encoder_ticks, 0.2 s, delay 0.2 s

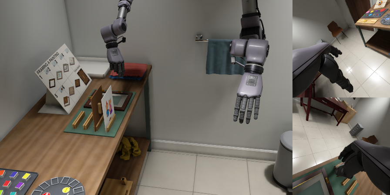R joints -44 38 118 52 -40 -45, 219 -343 235, 2 -6 -100, 67 74 -3, 31, tips 15 24 125, 23 70 125, 5 69 126, -11 40 67, -27 38 59. L joints 10 14 97 13 -71 2, 540 353 353, 0 0 -100, -100 0 0, 96, tips 15 12 123, 26 -105 124, 5 -106 125, -16 -106 122, -40 -102 103. Torso joints 781. Base. Camera 1557 470 996, -77 -38 -51, -42 91 -4
1552,2482,3392,2637,1592,1536,31,15,24,125,23,70,125,5,69,126,-11,40,67,-27,38,59,2167,2210,3157,2201,1243,2070,96,15,12,123,26,-105,124,5,-106,125,-16,-106,122,-40,-102,103,781,0,0,2048

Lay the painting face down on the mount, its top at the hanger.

1813,2440,3289,2773,1206,1185,31,15,23,124,22,69,125,5,70,125,-11,41,66,-27,38,59,2168,2211,3157,2202,1243,2070,96,15,12,123,26,-105,124,5,-106,125,-16,-106,122,-40,-102,103,781,0,0,2048
